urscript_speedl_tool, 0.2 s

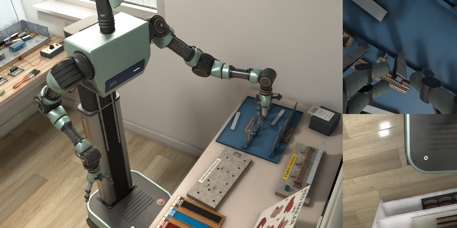R -411 1469 1208, -1 100 0, 66 0 75, 126, tips 0 -75 146, 12 74 147, -12 74 147. L 404 1260 1479, 0 100 1, -3 1 -100, 22, tips 0 20 145, 12 -19 146, -12 -19 146. Base. Camera 2139, -3 64 77, 100 4 0

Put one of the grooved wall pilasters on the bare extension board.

speedl(in_tool([0.000, 0.000, 0.000, 0.00, 0.00, 0.00]), a=5) # right
rq_move(0) # right
set_thumb([0.000, 0.000, 0.000]) # right
set_index([0.000, 0.000, 0.000]) # right
set_middle([0.000, 0.000, 0.000]) # right
speedl(in_tool([0.000, 0.000, 0.000, 0.00, 0.00, 0.00]), a=5) # left
rq_move(215) # left
set_thumb([0.000, -0.018, -0.003]) # left
set_index([0.000, 0.018, -0.005]) # left
set_middle([0.000, 0.000, 0.000]) # left
set_base([0.000, 0.000, 0.00])
